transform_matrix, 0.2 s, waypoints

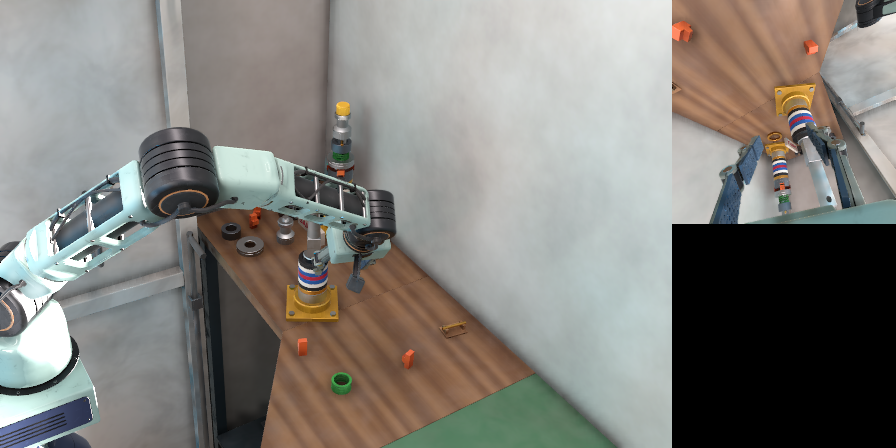R 595 -20 154, 19 58 -80, -95 31 0, 76. Base. Camera -77 -1026 1092, 45 69 -57, 85 -52 4
matrix: -0.246 -0.951 0.188 0.595 -0.757 0.310 0.576 -0.020 -0.606 0.000 -0.796 0.154; gripper: 0.076
base: 0.000 0.000 0.000

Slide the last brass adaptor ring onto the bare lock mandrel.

matrix: -0.201 -0.964 0.176 0.643 -0.728 0.267 0.631 -0.009 -0.655 -0.001 -0.755 0.144
